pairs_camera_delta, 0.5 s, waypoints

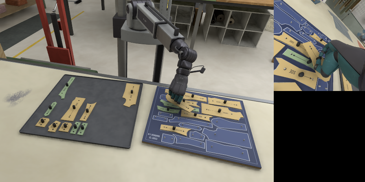R 205 54 952, -4 77 63, -35 58 -73, 0, tips 18 36 104, 19 59 104, 7 32 74, -8 29 67, -17 30 59. Base. Camera 685, 4 -78 -62

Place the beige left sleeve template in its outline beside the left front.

position x=+183 y=+58 z=-59 rotation rx=+1.0 ry=-22.4 rz=-18.3 grip=+1 thumb thumb_x=+0 thumb_y=+3 thumb_z=-2 index index_x=+1 index_y=-5 index_z=-3 middle middle_x=+0 middle_y=+0 middle_z=+1 ring ring_x=+0 ring_y=+0 ring_z=-2 little little_x=+0 little_y=+0 little_z=+1
